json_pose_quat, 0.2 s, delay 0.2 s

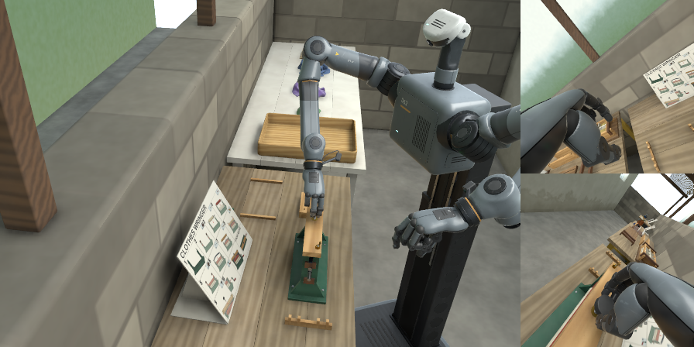R 441 -11 262, 1 0 -100, 33 94 0, 29, tips 16 25 123, 26 71 124, 6 69 124, -13 41 57. L 443 491 511, 27 -7 -96, -93 23 -28, 26, tips 16 -18 124, 26 -75 125, 6 -44 75, -13 -40 67. Base. Camera 1028 1175 1225, -26 -80 -53, -95 30 2
{"right": {"position": [0.441, -0.011, 0.262], "rotation": [0.003, 0.169, 0.986, 0.001], "gripper": 0.029, "thumb": [0.016, 0.025, 0.123], "index": [0.026, 0.071, 0.124], "middle": [0.006, 0.069, 0.124], "ring": [-0.013, 0.041, 0.057]}, "left": {"position": [0.443, 0.491, 0.511], "rotation": [0.088, -0.609, 0.780, -0.113], "gripper": 0.026, "thumb": [0.016, -0.018, 0.124], "index": [0.026, -0.075, 0.125], "middle": [0.006, -0.044, 0.075], "ring": [-0.013, -0.040, 0.067]}, "base": [0.000, 0.000, 0.000]}

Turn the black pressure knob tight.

{"right": {"position": [0.442, -0.010, 0.262], "rotation": [0.002, 0.571, 0.821, 0.002], "gripper": 0.014, "thumb": [0.020, 0.051, 0.115], "index": [0.025, 0.057, 0.121], "middle": [0.006, 0.057, 0.120], "ring": [-0.013, 0.042, 0.057]}, "left": {"position": [0.443, 0.493, 0.510], "gripper": 0.025, "index": [0.026, -0.075, 0.124]}}
